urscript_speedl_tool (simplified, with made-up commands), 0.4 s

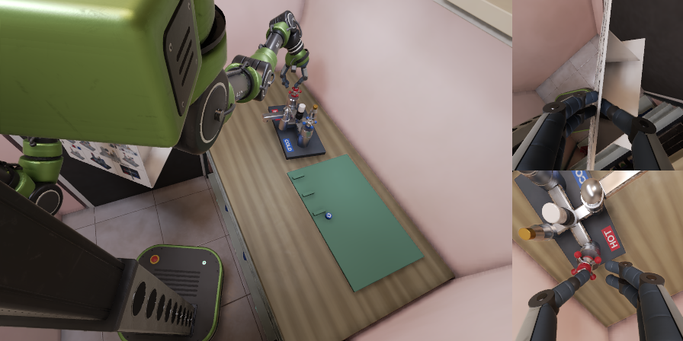R 203 637 886, 3 100 0, -98 3 17, 21, tips 0 -19 145, 12 19 147, -12 18 147. L -520 599 604, -28 96 -2, 37 13 92, 0, tips 0 7 144, 12 -6 146, -12 -7 146. Base. Camera 1671, 7 82 56, 100 -8 0

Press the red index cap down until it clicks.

right: speedl(in_tool([0.000, 0.001, -0.025, 0.00, 0.00, 0.00]), a=5)
right: rq_move(189)
right: set_thumb([0.000, 0.000, 0.000])
right: set_index([0.000, 0.000, 0.000])
right: set_middle([0.000, 0.000, 0.000])
left: speedl(in_tool([0.008, -0.003, -0.024, 0.00, 0.00, 0.00]), a=5)
left: rq_move(255)
left: set_thumb([0.000, 0.000, 0.000])
left: set_index([0.000, 0.000, 0.000])
left: set_middle([0.000, 0.000, 0.000])
set_base([0.000, 0.000, 0.000])
